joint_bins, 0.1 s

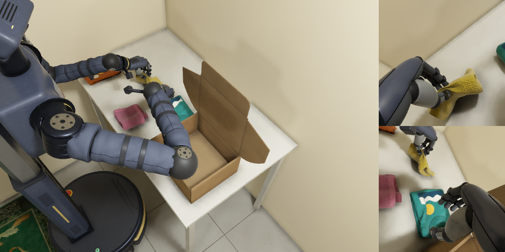R joints 74 47 -91 123 51 -55 40, 453 -70 958, 0 0 -100, 70 71 0, 50, tips 15 14 125, 21 79 126, 4 79 126, -12 80 122, -27 82 109. L joints 9 27 -27 116 -3 -68 41, 529 190 875, 26 2 -97, -97 -5 -26, 5, tips 16 -36 125, 22 -55 126, 4 -55 126, -12 -48 122, -28 -50 109. Torso joints 746. Base. Camera 79 -804 1933, 34 48 -81, 81 -58 0

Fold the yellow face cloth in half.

128 128 128 128 128 128 128 134 128 128 128 128 128 128 128 128 128 128 128 128 128 128 128 123 128 128 129 122 132 130 0 128 128 128 128 128 128 128 128 128 128 128 128 128 128 128 128 128 128 128
